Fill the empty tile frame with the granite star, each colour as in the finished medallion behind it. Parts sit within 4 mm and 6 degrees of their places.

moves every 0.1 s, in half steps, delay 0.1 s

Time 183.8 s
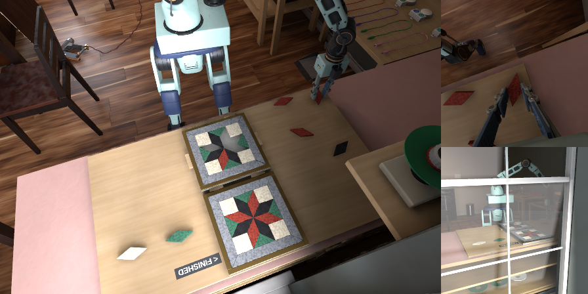C559 R589709435500600500597500525033e531575451

R490458495
R471452486500498500500
R448458473
R424474459
R411488453502498500500
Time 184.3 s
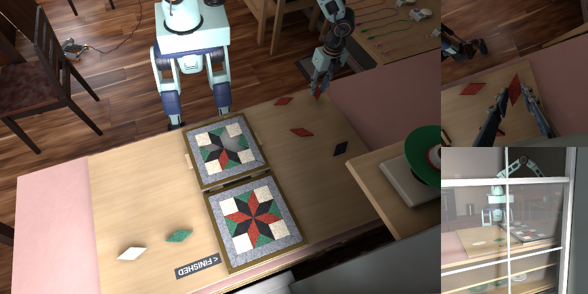C559 R582699432500600499597500526033e524565450

R405496450
R405500450500496502500
R407500452
R407500452500498502500
R405500452
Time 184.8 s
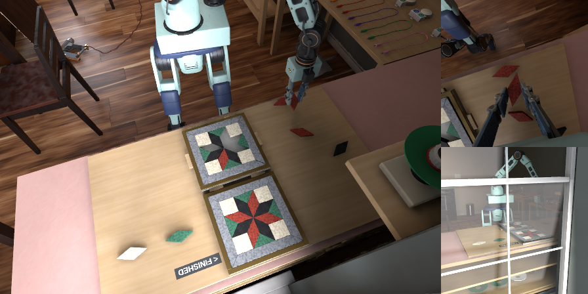C559 R557698419500600500596500528033e511556442

R407500452500498502500
R407500450
R407500452500498500500
R407500450500496500500
R407500450
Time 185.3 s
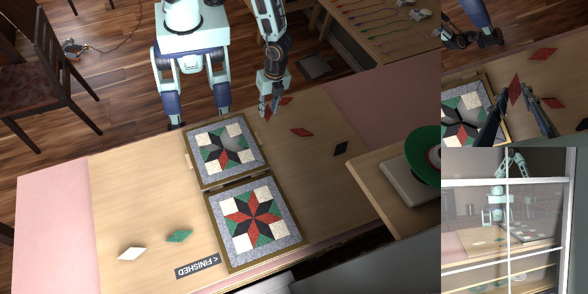C559 R531698405500600500595500530033e496551433

R405500450500498502500e440494468
R405500452500498502500e438496470
R407500452
R413502455500498502500
R428506462
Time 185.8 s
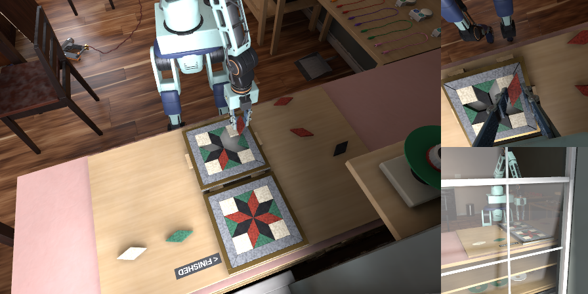C559 R504698392500600500595500532033e479550425

R451512475
R477516489
R492514496498498500500
hold
hold
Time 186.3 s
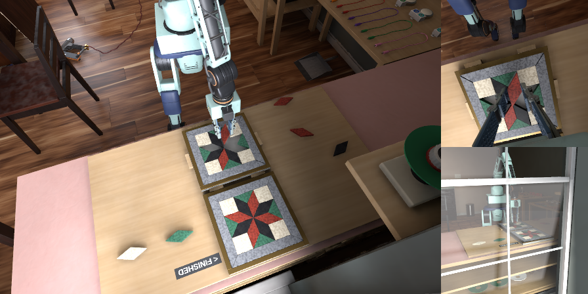C559 R493701386500600500594500534033e473552420

hold
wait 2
R500502500
hold
R500504500
R500508500
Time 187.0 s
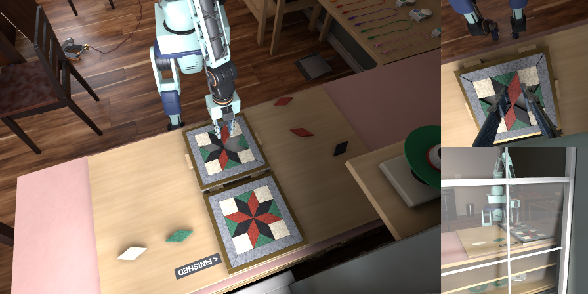C559 R493701386500600500594500534033e473552420

R500512500
R500512500
R500508500
R500504500
R498500502
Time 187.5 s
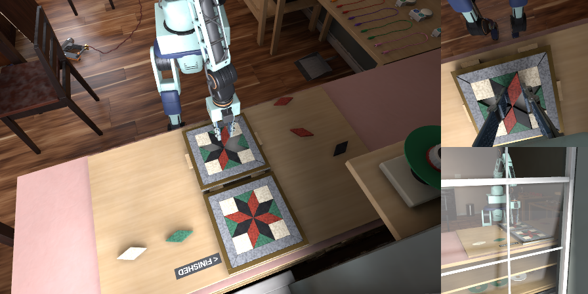C559 R493704386500600500594500534033e474554418

R498500502500502500500
hold
hold
R500500500500500500511
hold
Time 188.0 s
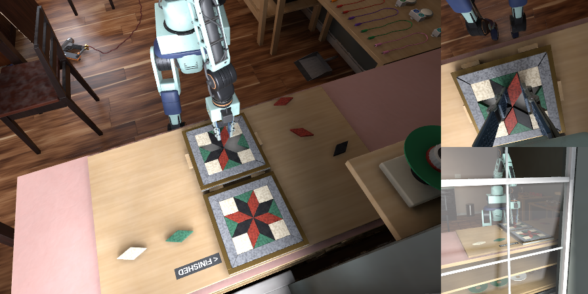C559 R492704386500600500594500533033e474554418

hold
hold
hold
R506490502500498500500
R514478503500496500500
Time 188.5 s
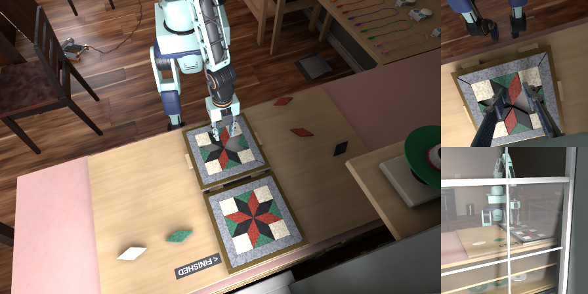C559 R492704386500600500594500533044e474554418

R534478504500492500500
R558484503500488500500
R580492503500484500500
R592498505500480500500
R600500508500478500500
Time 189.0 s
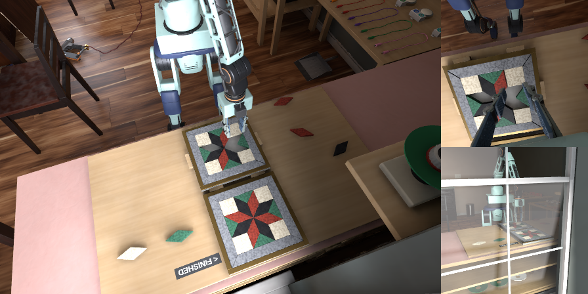C559 R505700387500600500591500542044e479552421

R602500508500480500500
R602500506500480500500
R602500508500480500500
R602500508500478498500
R602500508500478498500
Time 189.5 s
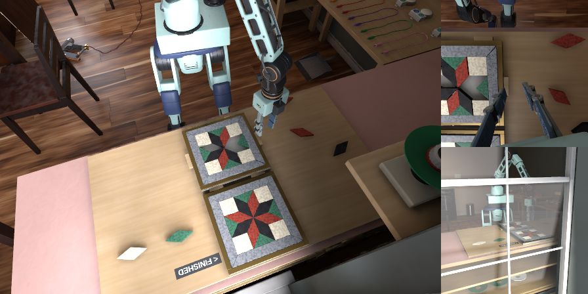C559 R532700389499600500581500559044e493558422

R598500506500480500500
R600502506500480500500
R588508505498482498500
R574516504498484498500
R544520503500490498500
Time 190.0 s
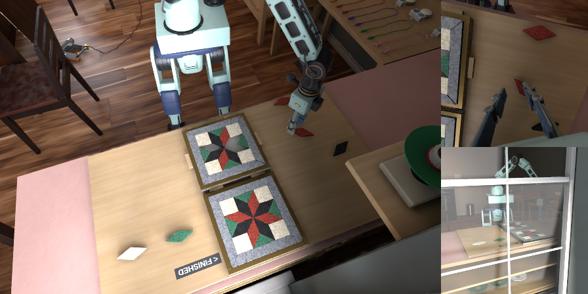C559 R559700391499600500568500573044e506568422

R518520501
R502512500
R500504500
hold
R500500500500498500500
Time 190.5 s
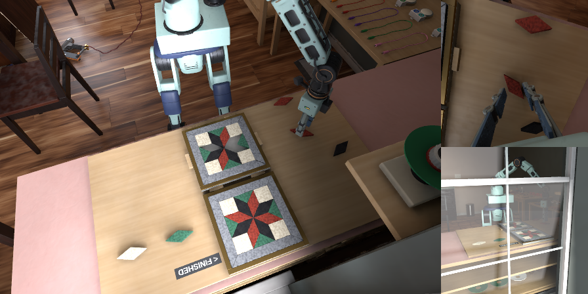C559 R565704391500600500565500576044e510573422

R498500500
hold
hold
R500504500
R498510500
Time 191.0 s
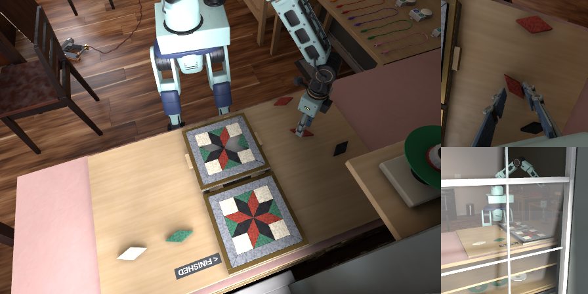C559 R565704391500600500564500577044e510573422

R498518500
R500522500
R502518500
R500510500
R500504500
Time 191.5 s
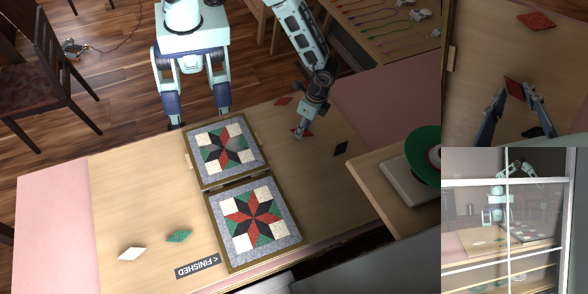C559 R565709391500600500564500577044e511576421

hold
hold
R500500500500500500481
hold
hold
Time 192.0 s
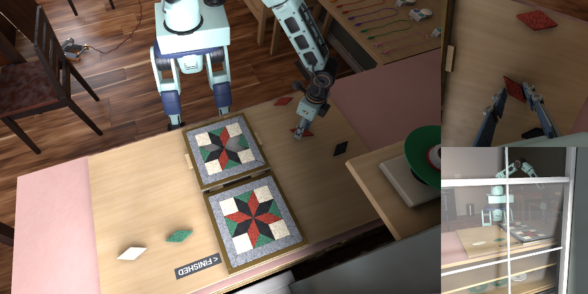C559 R565709391500600500564500577040e511576421

hold
hold
hold
R500496500
R500482502
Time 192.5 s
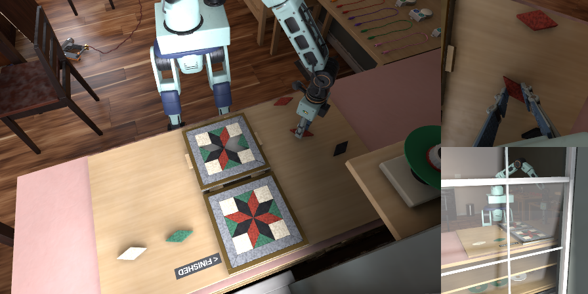C559 R565709391500600500564500577033e511576421

R496464500500498500500
R476454495500496500500
R453452485500494500500
R423466477500490500500e441458486
R402484470500488502500
